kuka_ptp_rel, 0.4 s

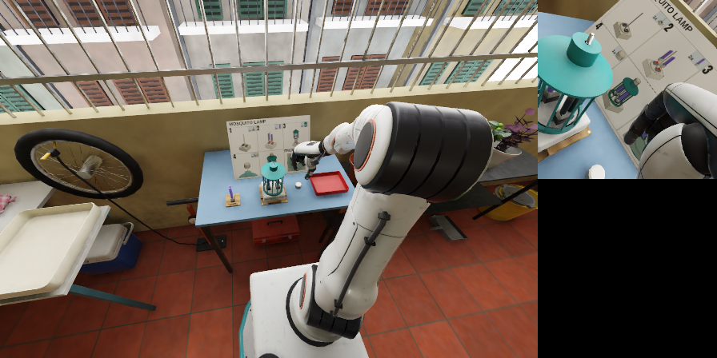R joints 24 10 118 39 44 -102, 578 -96 998, 1 0 -100, 87 48 1, 34, tips 21 28 176, 21 106 178, 9 61 99, -14 59 86, -31 58 80. Torso joints 551. Base. Head -9 49. Camera 18 144 1615, 65 -10 -75, -15 -99 0

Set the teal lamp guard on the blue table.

PTP_REL {A1 -3.94, A2 -9.19, A3 -0.78, A4 -10.86, A5 2.27, A6 18.78}
GRIP(35.6)
SET_middle({middle_x 0.0, middle_y 0.0, middle_z 2.1})
SET_ring({ring_x 0.1, ring_y 0.1, ring_z 2.9})
SET_little({little_x 0.4, little_y -3.2, little_z 4.9})
